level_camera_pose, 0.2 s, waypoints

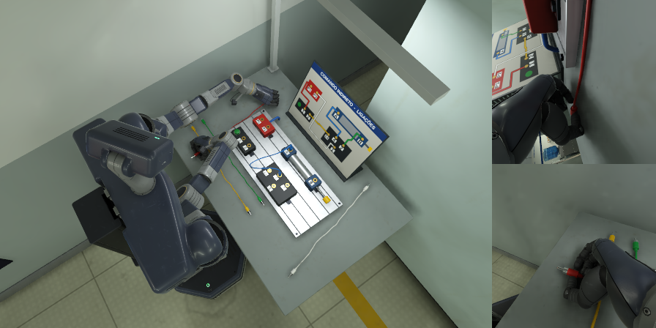R -290 1385 626, -39 87 -31, -62 0 78, 9, tips 18 30 106, 18 64 107, 7 43 74, -10 40 66, -21 39 60. L 82 1379 929, 60 63 50, -64 0 77, 10, tips 17 -29 106, 17 -65 108, 6 -43 74, -10 -41 66, -22 -39 60. Base. Camera 1382, -4 92 38, 100 4 0
R427846406461587469438500578009t500500500i500500500m500500500r500500500l500500500 L520845482560563550436500577010t500500500i500500500m500500500r500500500l500500500 B500500500

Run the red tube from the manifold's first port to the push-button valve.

R427847406461586468438500578001t500504501i501493501l500500499 L521845482559563550435500576002t501495500i501507500m500500501l501500500
